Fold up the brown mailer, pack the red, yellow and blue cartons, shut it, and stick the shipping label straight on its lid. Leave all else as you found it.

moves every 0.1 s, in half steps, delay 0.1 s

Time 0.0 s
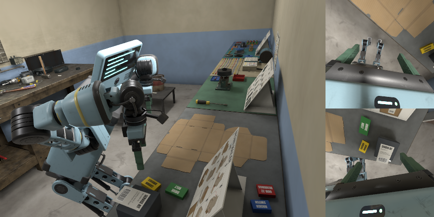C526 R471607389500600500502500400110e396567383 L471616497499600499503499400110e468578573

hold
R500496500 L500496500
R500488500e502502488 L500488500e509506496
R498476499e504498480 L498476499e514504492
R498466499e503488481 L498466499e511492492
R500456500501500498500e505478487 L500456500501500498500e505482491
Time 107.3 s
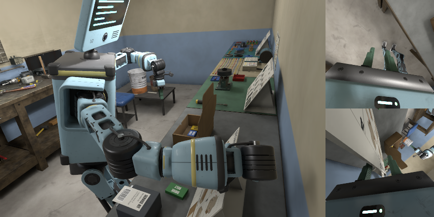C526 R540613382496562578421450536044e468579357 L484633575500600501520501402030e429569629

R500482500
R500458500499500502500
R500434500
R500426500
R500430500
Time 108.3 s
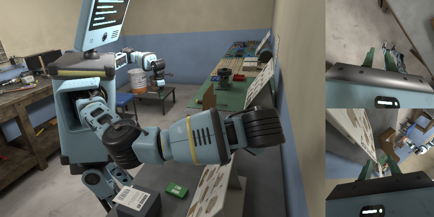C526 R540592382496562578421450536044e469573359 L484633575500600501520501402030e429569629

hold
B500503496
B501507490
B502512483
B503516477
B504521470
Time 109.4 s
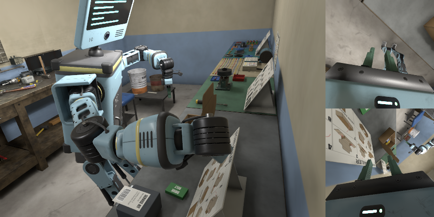C526 R518593378510562578429450549044e447573367 L499633578500600501502501400030e453569640

B508536447
B508538446
B507538446
B507536447
B507535448
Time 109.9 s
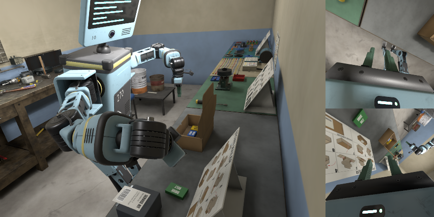C526 R493592379527562574442450564044e419573385 L517633578500600500480500402030e489569649

B507533451
B506531456
B505528460
B504524465
B503520470
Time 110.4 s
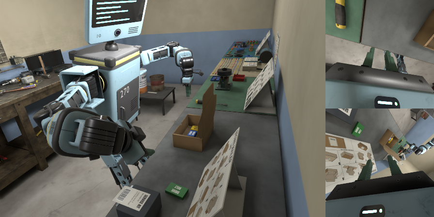C526 R476592382538562569452450572044e405573398 L530633576500600500465500406030e510569650

B503515477
B502511484
B501506491
hold
hold
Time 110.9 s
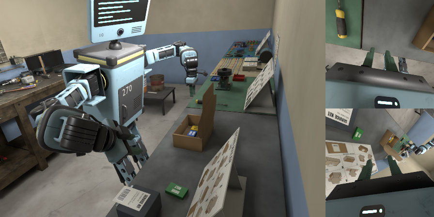C526 R468592384542562566457450575044e398573406 L535633574500600500459500409030e523569649

hold
hold
hold
hold
hold
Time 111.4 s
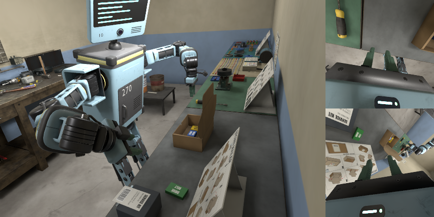C526 R468592384542562566457450575044e398573406 L535633574500600500459500409030e522569649

hold
R520498534494494499500 L524490470494500503492
R540494568488488498500 L549478440487502507483
R551494585485484498500 L563472423482502508500
R555494590482482499497 L569472417482502508493
R556494593481482497500 L570470415482502508500
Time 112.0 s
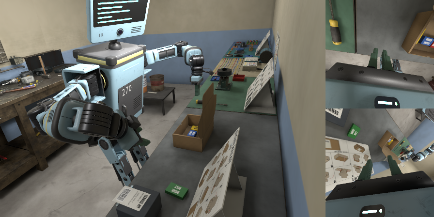C526 R475592396538567564450456575044e396573406 L543629563496600492459491409013e526568642

R554492592483482497500 L572470416481502510495e527496430
R554492592483482497500 L577478424484502512500e525498422
R554492592483482497500 L580486430490502515500
R554492589484484496500e546486503 L571494434493502517500
R551494585485484498500e552484506 L558500436496500516500
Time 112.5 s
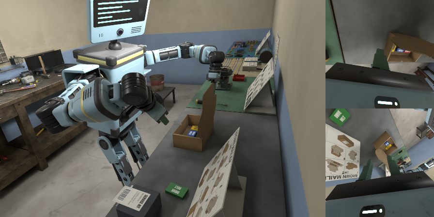C526 R492589423528577557436471571041e407571407 L566622540483596478460473413000e535569615

R551492585483484497500 L526502441498500508500
R554492589483484497500 L493500450
R553494594483482497500 L484502471
R553492594483482497500 L492500489
R555492590483482497500
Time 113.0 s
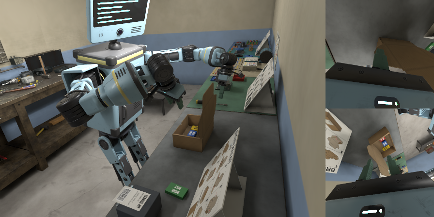C526 R507588447520585548425483563041e427567411 L569622528478595476461469413000e536570603

R555494590483482497497e583472537
R555494590484482496500
R554492592484484496500
R556492593483484497500
R557492591481482497500
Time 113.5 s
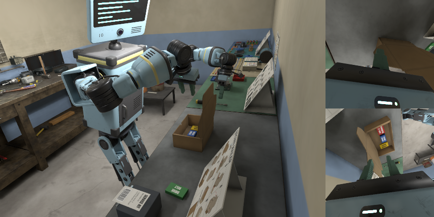C526 R522586472515592537415493552038e450560424 L569622528478595476461469413000e536570603

R563498572483484497500
R570502548488488498500
R566506516
R556508490
R532508483
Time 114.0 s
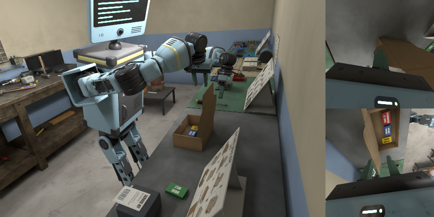C526 R539586485513595528410500543038e466556441 L569622528478595476461469413000e536570603

R511502492
hold
R500500500
hold
R503524499 L496500503
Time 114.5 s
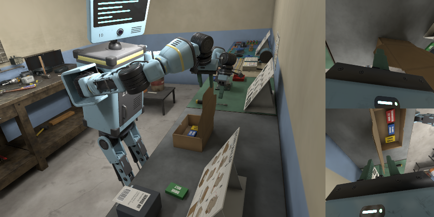C526 R542586484514595528410500543038e466557442 L569622528478595476461469413000e536570604

R504550500500498500500 L492500507
R504560500 L490500506
R504550500502500501462 L491500504501500503500
R502530501 L495498504
R500512500
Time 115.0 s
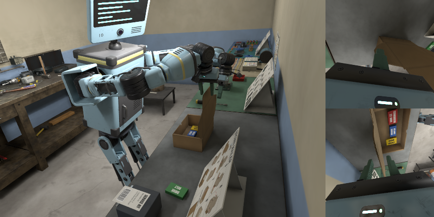C526 R543597484513595528409500542033e467562440 L567622529478595477461469413000e536570606

L499500502
hold
hold
hold
R500506500 L495500502499500497500
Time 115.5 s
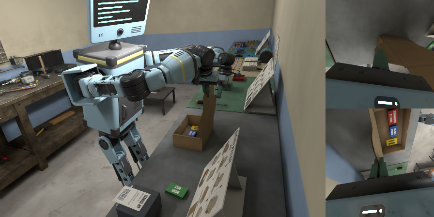C526 R543599484513595529410499543002e467563440 L567622529477594477461469413000e536570606

R500510500 L488500505
R500512500 L479500509499498493500
L471502511497496485500
L461502508496496477500
L453502502495498477500
